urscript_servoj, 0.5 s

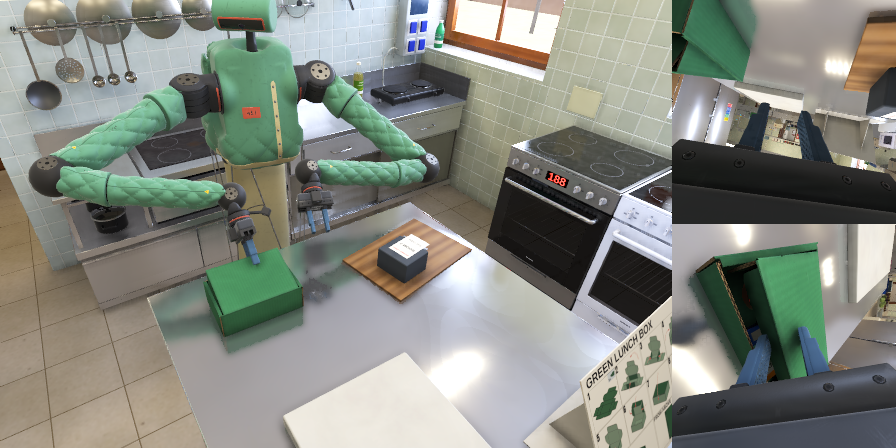R joints 76 57 -95 131 27 -69 -10, 699 -187 112, 70 10 -70, 70 9 71, 35. L joints 53 38 -74 134 7 -90 77, 663 37 150, 84 -10 -54, 10 99 -3, 35. Torso joints 763. Base. Camera 1715 -340 938, -76 31 -57, 37 93 1
servoj([1.3212, 0.9882, -1.6666, 2.2805, 0.4730, -1.1976, -0.1759]) # right
rq_move(175) # right
servoj([0.9269, 0.6689, -1.2898, 2.3390, 0.1175, -1.5691, 1.3380]) # left
rq_move(174) # left
set_torso([0.763])
set_base([0.000, 0.000, 0.0000])

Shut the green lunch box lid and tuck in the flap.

servoj([1.4513, 0.9181, -1.6538, 2.1348, 1.1390, -1.3268, -0.4297]) # right
rq_move(137) # right
servoj([1.1794, 1.0051, -1.4643, 2.3082, 0.5398, -1.0068, 0.4459]) # left
set_base([0.000, 0.000, -0.0008])
